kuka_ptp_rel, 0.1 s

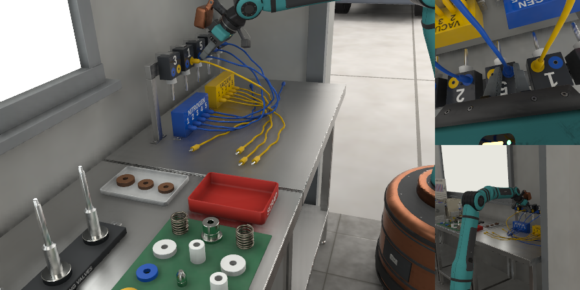R joints -31 16 80 -21 45 32, 858 421 1015, 66 11 -74, -16 99 0, 24. Camera 89 1572 1349, 49 -76 -44, -85 -52 -6

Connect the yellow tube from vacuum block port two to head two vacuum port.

PTP_REL {A1 -0.11, A2 -0.41, A3 -0.03, A4 0.06, A5 0.45, A6 -0.07}
